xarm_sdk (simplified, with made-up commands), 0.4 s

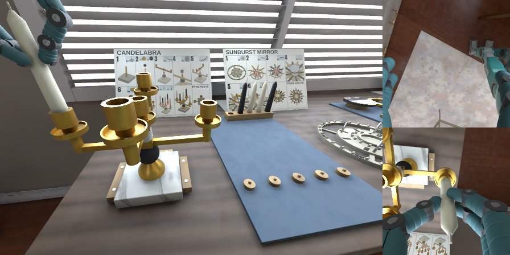R 480 6 269, 1 3 -100, 30 95 3, 6, tips 0 -13 145, 12 9 146, -12 11 147. L 221 468 396, 0 0 -100, 0 -100 0, 126, tips 0 75 145, 12 -74 147, -12 -74 147. Base. Head -34 30. Camera 182 -50 276, 72 -48 -50, -56 -83 0
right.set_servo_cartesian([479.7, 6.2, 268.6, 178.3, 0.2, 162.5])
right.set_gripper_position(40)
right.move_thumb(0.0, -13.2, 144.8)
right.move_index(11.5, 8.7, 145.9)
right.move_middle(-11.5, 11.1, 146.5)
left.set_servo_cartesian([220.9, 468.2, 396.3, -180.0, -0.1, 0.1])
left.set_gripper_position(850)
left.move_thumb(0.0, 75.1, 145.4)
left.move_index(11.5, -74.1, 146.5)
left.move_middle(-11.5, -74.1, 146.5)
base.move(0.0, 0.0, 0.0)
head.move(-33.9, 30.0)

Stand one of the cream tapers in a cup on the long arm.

right.set_servo_cartesian([479.7, 6.2, 264.8, 178.4, 0.2, 162.5])
right.set_gripper_position(53)
right.move_thumb(0.0, -14.8, 145.2)
right.move_index(11.5, 10.7, 146.5)
right.move_middle(-11.5, 12.9, 146.8)
left.set_servo_cartesian([220.8, 468.2, 396.3, -180.0, -0.1, 0.1])
base.move(0.0, 0.1, 0.0)
